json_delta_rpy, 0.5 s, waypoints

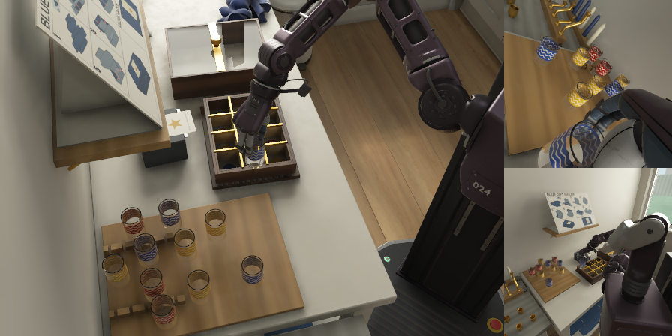R 261 -486 160, 1 0 -100, 100 4 1, 37, tips 13 15 104, 20 65 105, 5 64 105, -8 34 48, -18 34 43. Base. Camera 900 -5 1102, -49 -37 -79, -61 79 0

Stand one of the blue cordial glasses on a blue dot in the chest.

{"arm": {"position": {"x": -114.5, "y": -57.2, "z": -1.3}, "rotation": {"roll": -0.1, "pitch": 0.5, "yaw": -0.1}, "grip": 0.28, "thumb": {"thumb_x": 0.3, "thumb_y": 15.3, "thumb_z": -3.1}, "index": {"index_x": -0.4, "index_y": -7.1, "index_z": -1.1}, "middle": {"middle_x": -0.1, "middle_y": -7.6, "middle_z": -1.7}, "ring": {"ring_x": -1.0, "ring_y": 1.6, "ring_z": -0.5}, "little": {"little_x": 0.1, "little_y": 0.7, "little_z": 0.1}}, "base": {"forward": 0.0, "left": -0.1, "turn_left": 0.0}}
